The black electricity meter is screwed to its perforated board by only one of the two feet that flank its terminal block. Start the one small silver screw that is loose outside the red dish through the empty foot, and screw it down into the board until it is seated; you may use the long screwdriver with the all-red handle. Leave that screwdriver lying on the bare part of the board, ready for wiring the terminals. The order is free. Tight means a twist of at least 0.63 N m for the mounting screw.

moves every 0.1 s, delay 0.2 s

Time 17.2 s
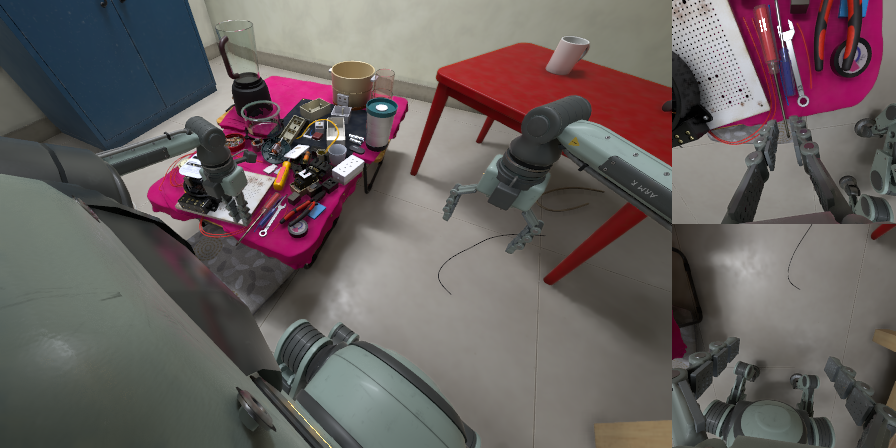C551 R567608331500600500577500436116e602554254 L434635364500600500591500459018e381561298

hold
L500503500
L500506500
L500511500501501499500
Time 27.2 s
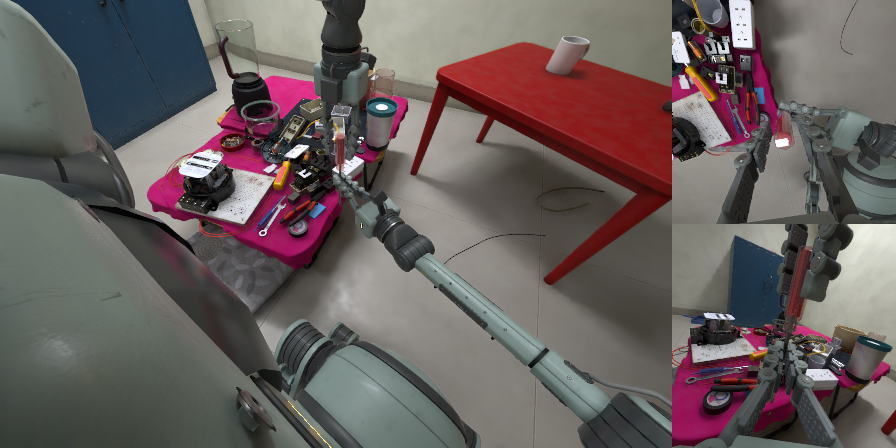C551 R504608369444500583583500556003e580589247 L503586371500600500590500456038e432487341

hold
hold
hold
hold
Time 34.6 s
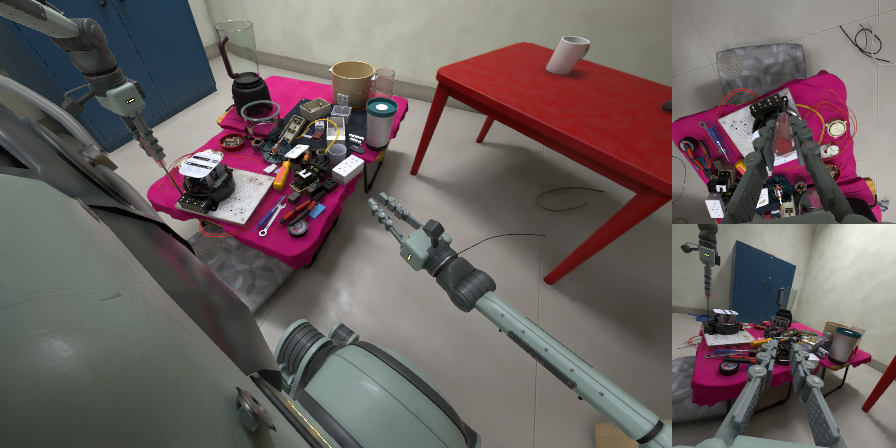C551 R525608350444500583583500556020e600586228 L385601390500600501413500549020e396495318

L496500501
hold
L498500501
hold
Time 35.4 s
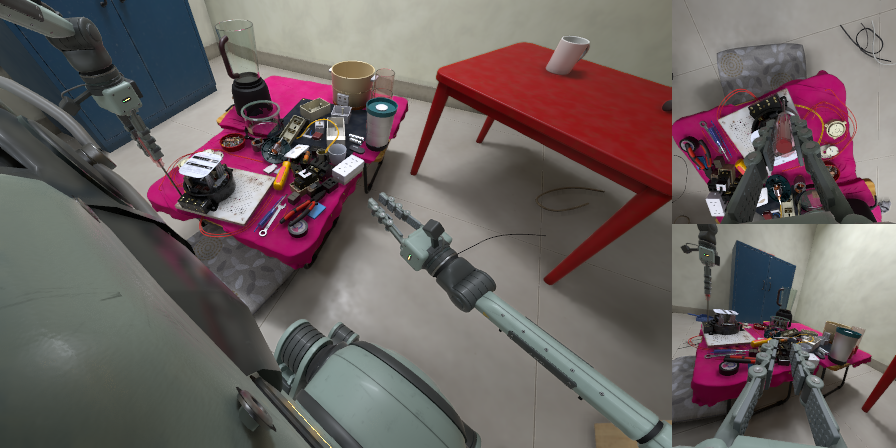C551 R525608350444500583583500556020e600586228 L384601390501600500413501549020e395496318

hold
L499501501
L498500502
hold
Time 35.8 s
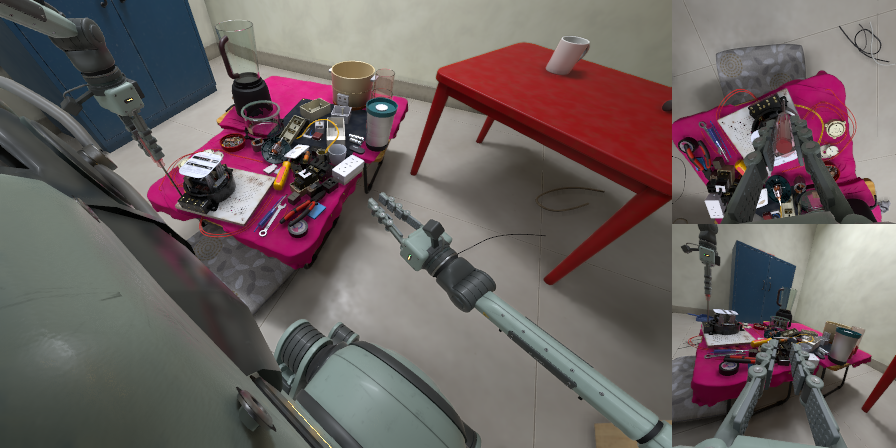C551 R525608350444500583583500556020e600586228 L384601390501600500413500549020e395496318

L499500502
hold
hold
L499500501
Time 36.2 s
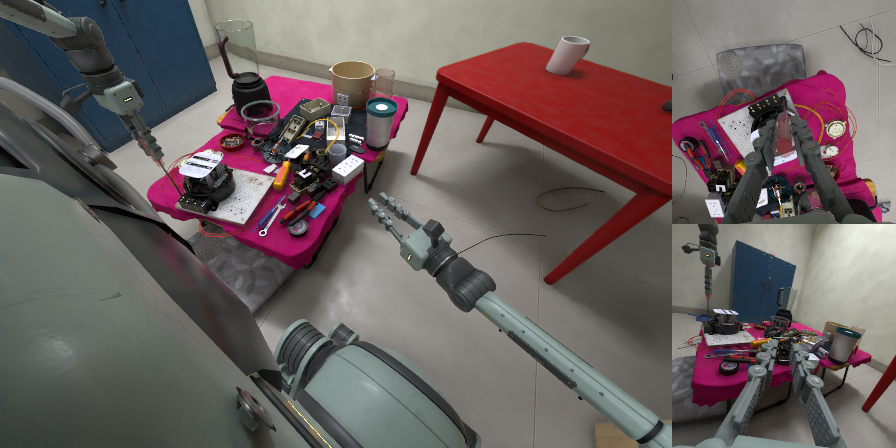C551 R525608350444500583583500556020e600586228 L384601391501600500413501549020e395497318

hold
L501500499
L502500497
L502500497
L502500498
hold
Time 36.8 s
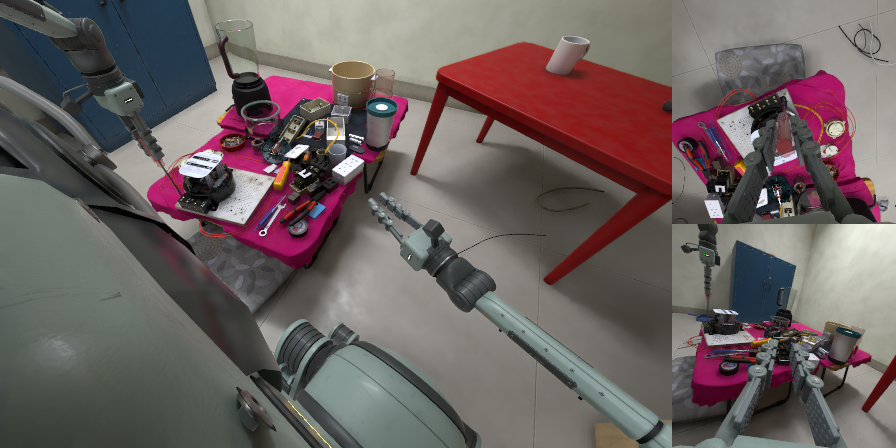C551 R525608350444500583583500556020e600586228 L384601390500600501413500549020e395496318

hold
L499501501
L498501502
hold
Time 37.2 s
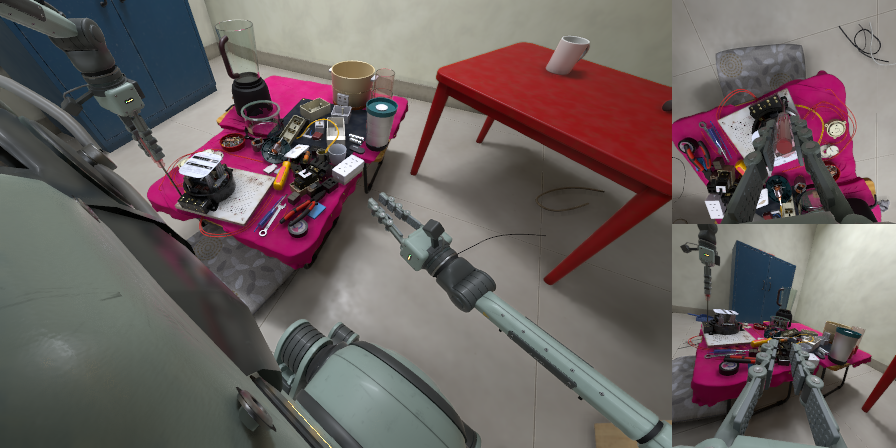C551 R525608350444500583583500556020e600586228 L385601390500600501413500549020e396495318

hold
hold
L499501501
L498500501
L498500501
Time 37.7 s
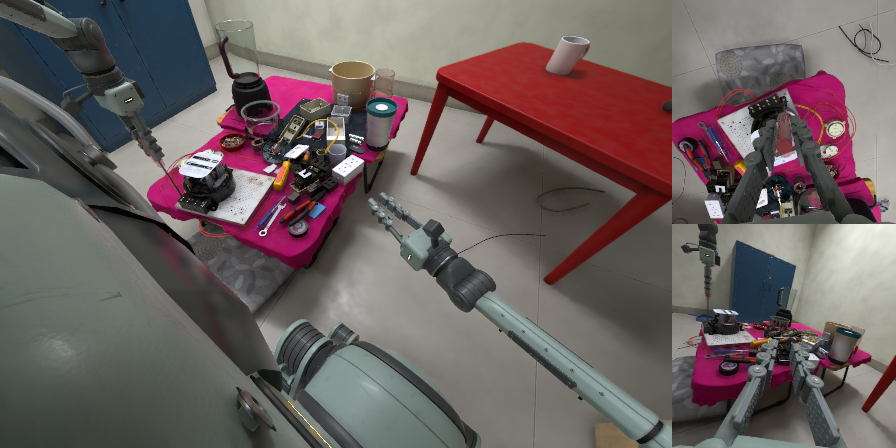C551 R525608350444500583583500556020e600586228 L384601390500600500413500549020e395496318

L498500501
hold
L498499501
hold
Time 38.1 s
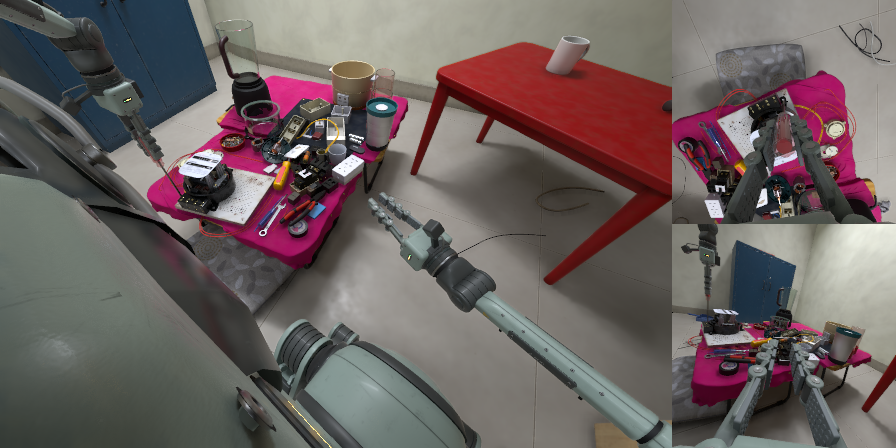C551 R525608350444500583583500556020e600586228 L384601390501600500413501549020e395497318

L499499500
L502499499
L504500499
L504500499
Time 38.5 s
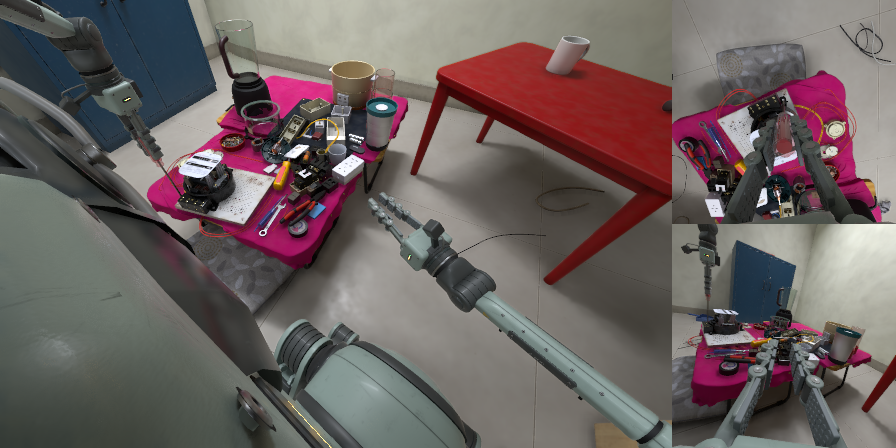C551 R525608350444500583583500556020e600586228 L384601390501600500413501549020e395497318

hold
L502500499
hold
L500500500
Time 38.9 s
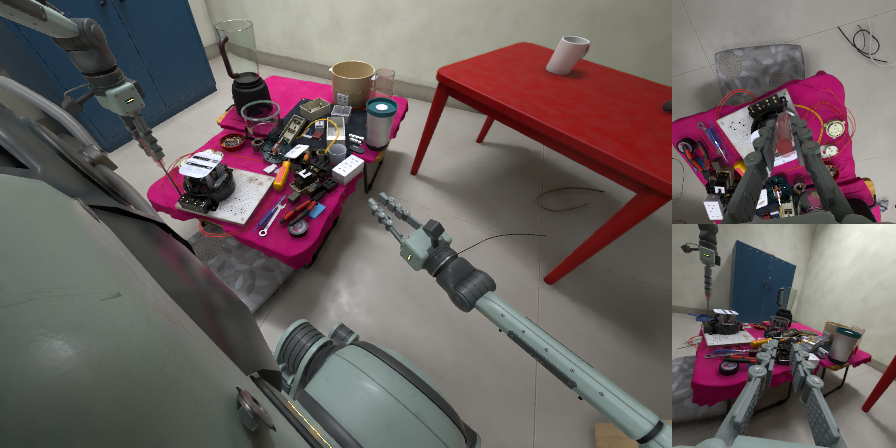C551 R525608350444500583583500556020e600586228 L385601390499600501413499549020e396495318

L498501501
L498501501
hold
hold
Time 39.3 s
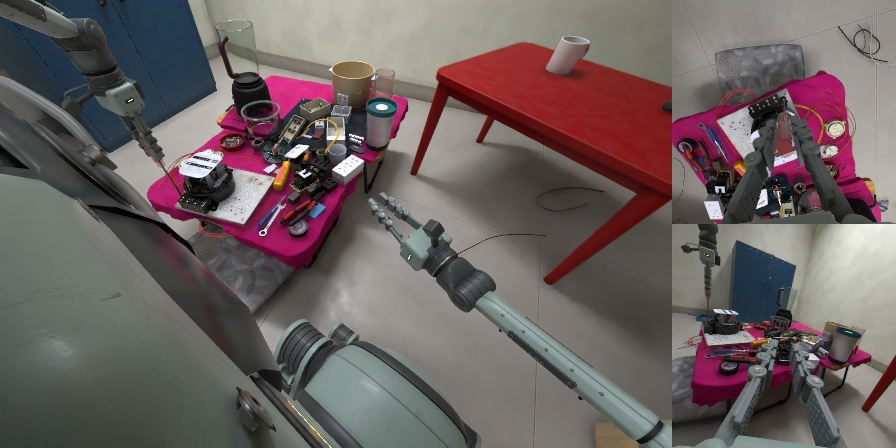C551 R525608350444500583583500556020e600586228 L385601390500600500413500549020e395496318

L500500500500503500500
L500501499501509500500
L501501499501528500500
L501501499500547500500
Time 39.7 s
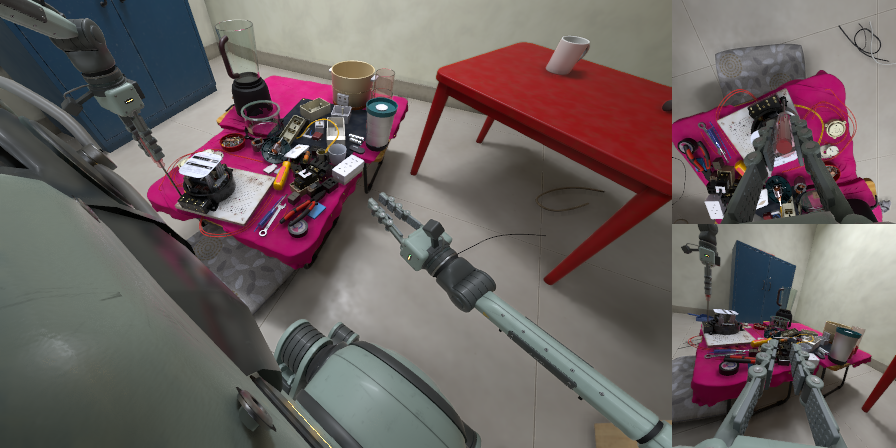C551 R525608350444500583583500556020e600586228 L384602390500600500414500551020e395496318

L501501500500556500500
L500501499500558500500e495505495
L500501499501558500500
L500501499501557500500
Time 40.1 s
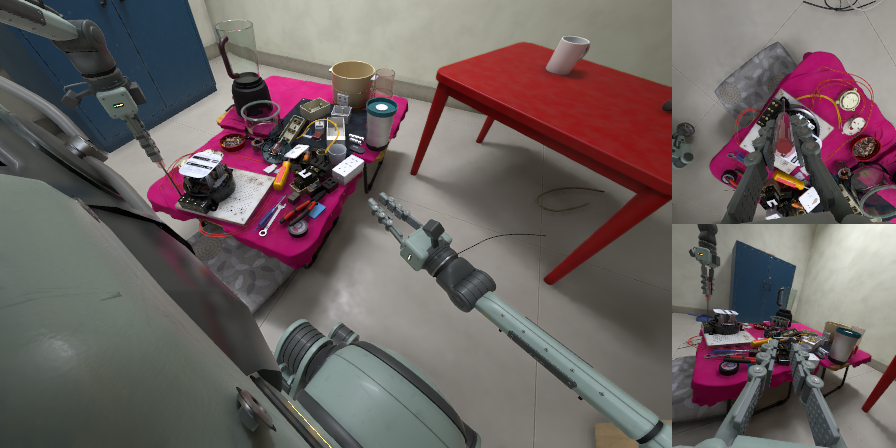C551 R525608350444500583583500556020e600586228 L385602390500600501457500590020e393498316

L500501500500558501500
L500501500501558501500
L499501500501558500500
L499501500501558501500
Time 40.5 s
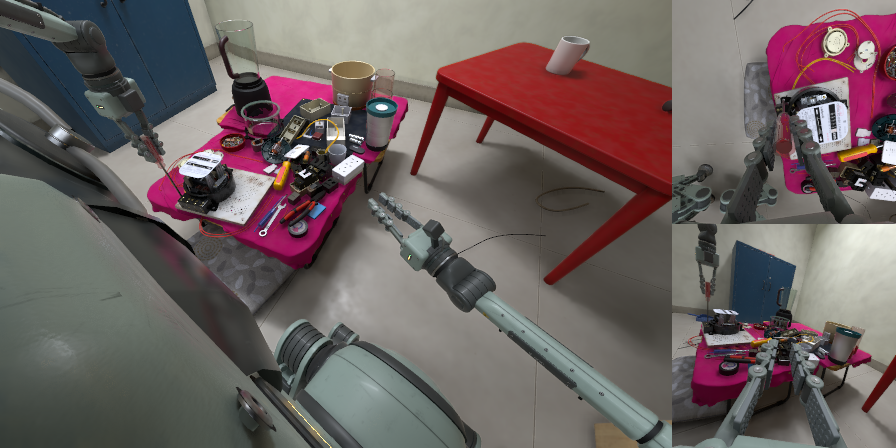C551 R521609351445500583583500555020e595587228 L381603392500600500542500591020e386502316

L499501500501558501500
L500501500501558500500
L500501500501558500500
L500501500501558500500
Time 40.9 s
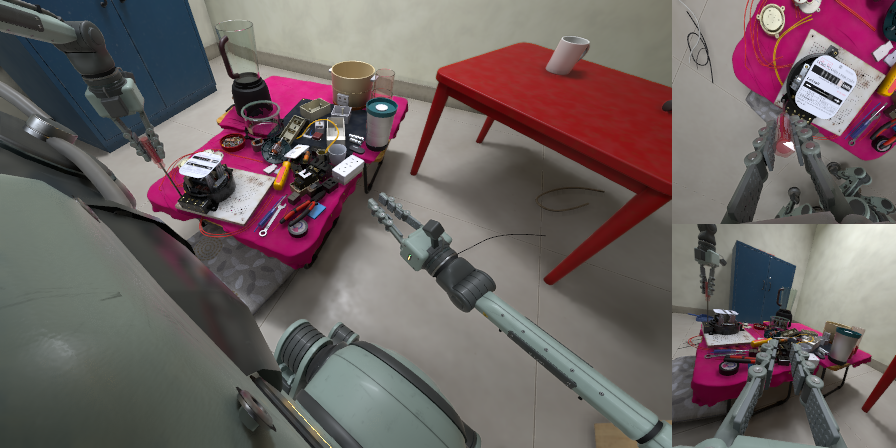C551 R521609351445500583583500555020e595587228 L380603391500600500596500527020e384504315

L500501501501558500500
L500501501501558500500
L500501501501558500500
L500501501501558500500
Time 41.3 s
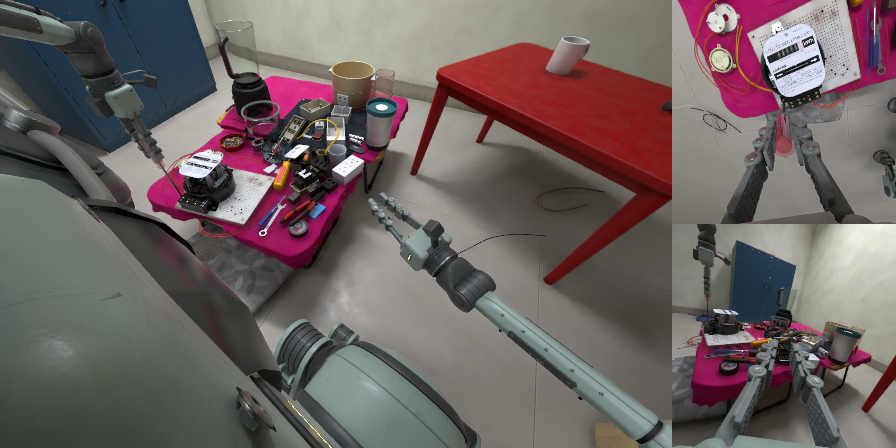C551 R521609351445500583583500555020e595587228 L380603391500600500583500444020e383507314

L500501501501558500500
L499501501501558500500
L500501501501558500500
L500501501501554500500
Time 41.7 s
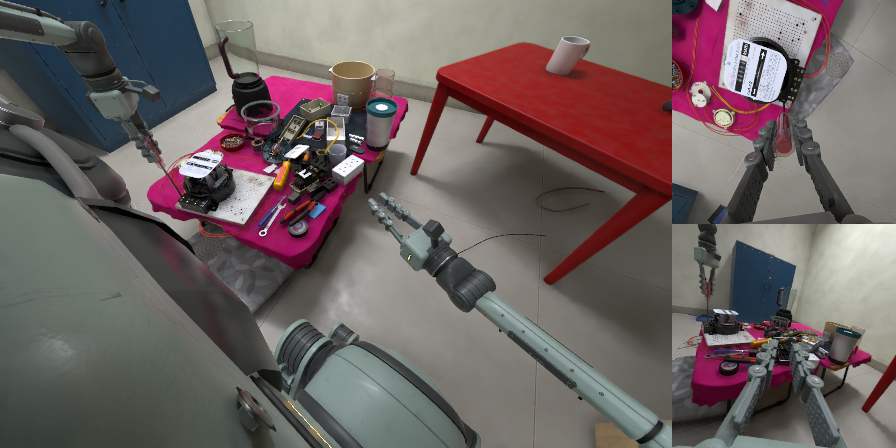C551 R521609351445500583583500555020e595587228 L380603392500600500511500401020e382509313

L500501500501534500500
L500501500501512500500
hold
hold
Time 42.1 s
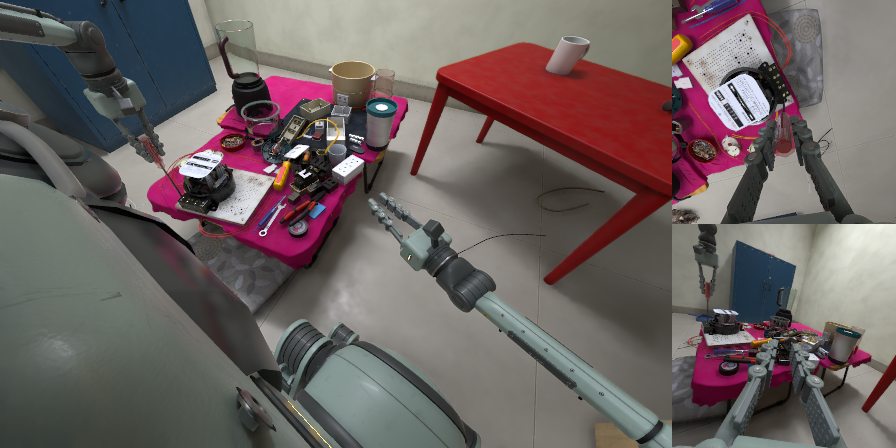C551 R521609351445500583583500555020e595587228 L380603392500600500443500418020e381510313

L500499500500495500500
L500498500500490500500
L500497499501492500500
L500496500500493500500
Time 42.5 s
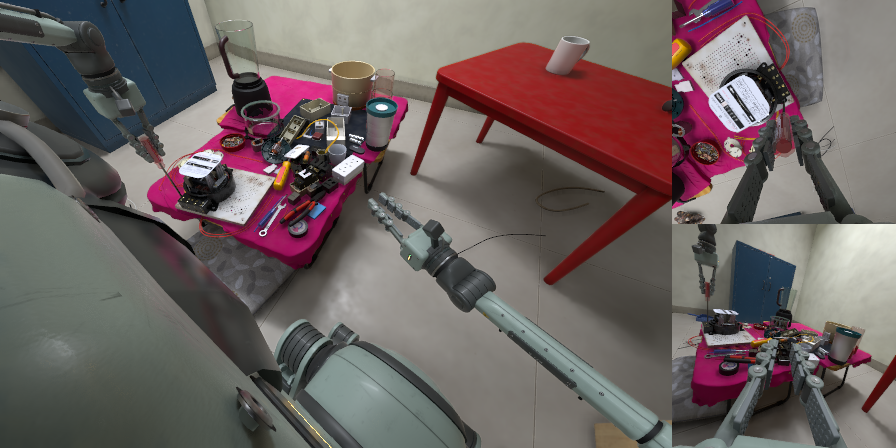C551 R521609351445500583583500555020e595587228 L380603392500600500444500417020e381510312

L500497500500476500500
L500498500500456500500
L500499499500448499500e503492502
L500500500499446499500
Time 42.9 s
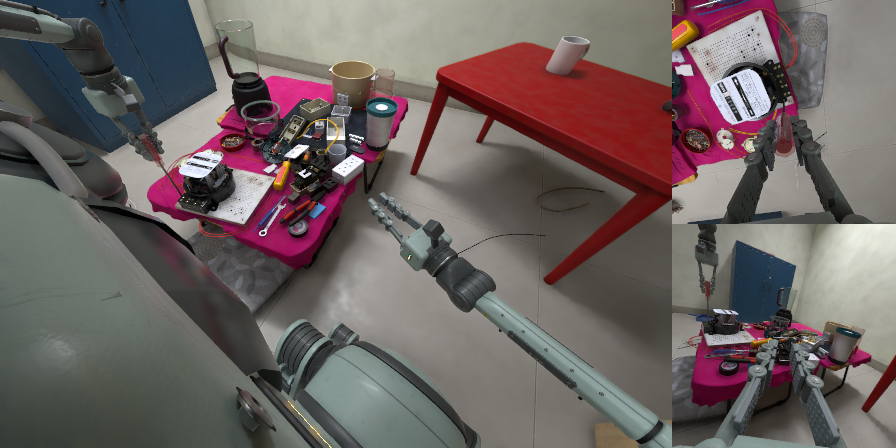C551 R525608350444500583583500556020e600586228 L384601390500600501464501407020e386508310

L500500500499446500500
L501500500500446500500
L500499500500445500500
L500499500500445499500
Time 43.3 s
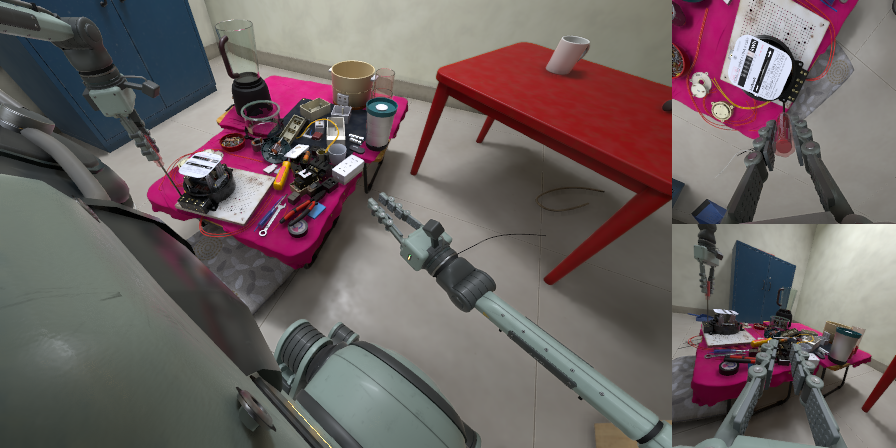C551 R525608350444500583583500556020e600586228 L384601389500600500542500409020e387506311

L500500500500445499500
L501500501499446500500
L500500501499446500500
L500500501500446500500
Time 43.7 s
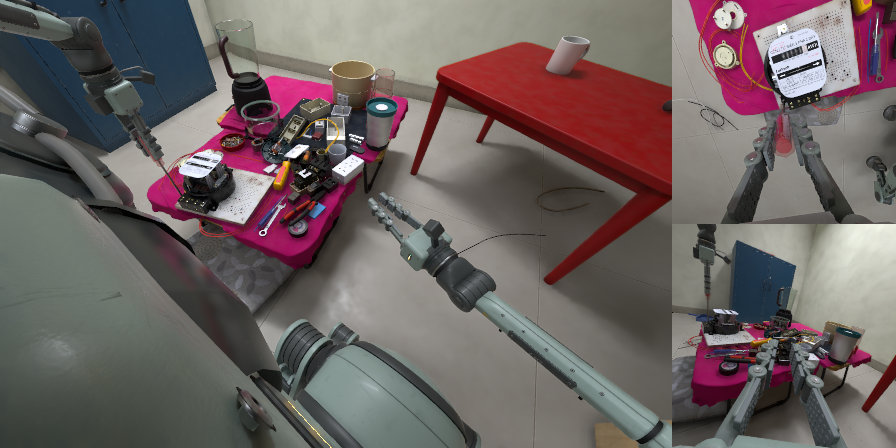C551 R525608350444500583583500556020e600586228 L385601389501600501596500470020e388504312

L500499500500446500500
L500499500500445499500
L500499501500445499500
L499500501500446500500
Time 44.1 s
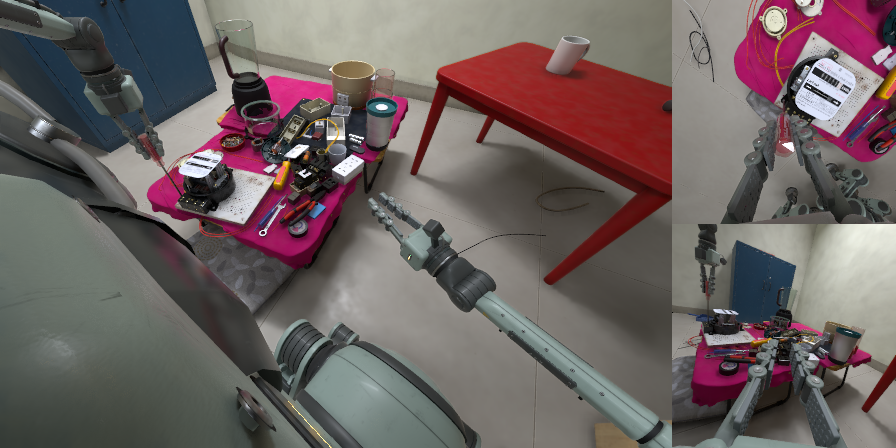C551 R525608350444500583583500556020e600586228 L385601390500600500587500549020e390502313

L499500501499446500500e506493505
L500500500500446499500
L500501500500445500500
L500501501500445500500
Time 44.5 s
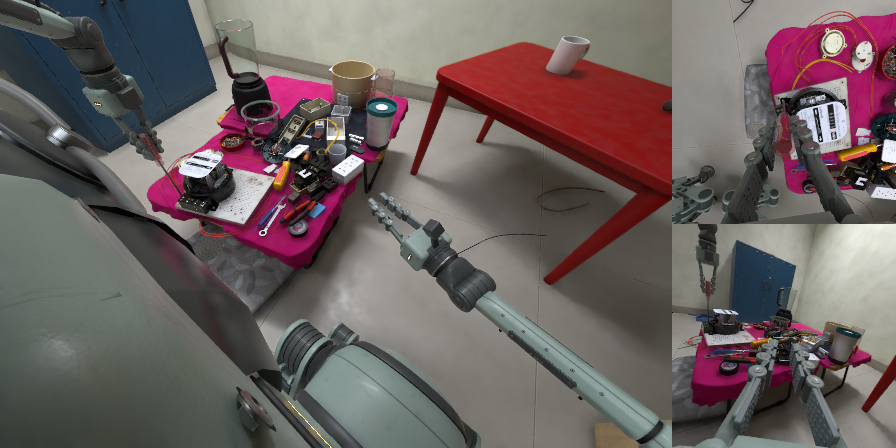C551 R525608350444500583583500556020e600586228 L384600390500600500523499597020e391500315

L499500500499446500500
L499499500500448499500
L499500500500459500500
L499500500500472500500
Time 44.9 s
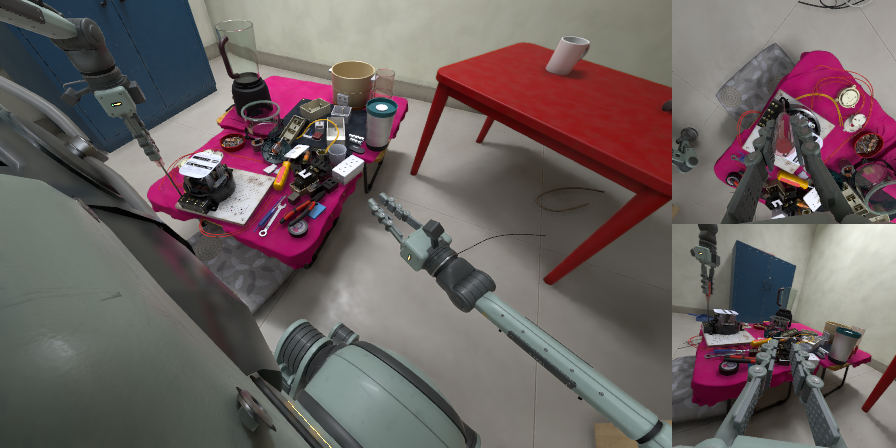C551 R521609351445500583583500555020e595587228 L380602392500600500444500583020e389499319

L500501500500486500500
L500501500
L500501500500499500500
hold
